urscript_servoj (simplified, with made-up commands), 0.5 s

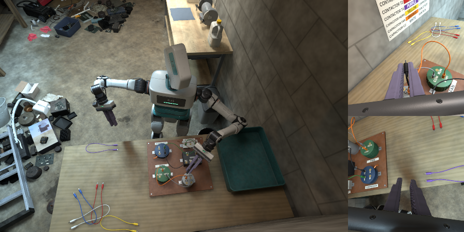R joints 147 103 -107 124 -69 94 -144, 355 -362 268, 44 36 -82, 1 -92 -40, 20. L joints 71 60 -52 112 -106 57 16, 591 183 277, 70 -48 -52, -56 -83 0, 11. Torso joints 371. Base. Camera 910 68 1411, -52 -2 -86, -14 99 6
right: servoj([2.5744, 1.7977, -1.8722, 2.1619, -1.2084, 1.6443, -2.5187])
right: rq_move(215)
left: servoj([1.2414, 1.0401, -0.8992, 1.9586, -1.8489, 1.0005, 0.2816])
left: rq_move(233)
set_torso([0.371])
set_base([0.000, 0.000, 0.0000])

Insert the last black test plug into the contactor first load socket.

right: servoj([2.5749, 1.8026, -1.8684, 2.1601, -1.2086, 1.6478, -2.5234])
left: servoj([1.2450, 1.0348, -0.9007, 1.9586, -1.8511, 1.0052, 0.2865])
left: rq_move(255)
set_base([0.000, 0.000, 0.0469])
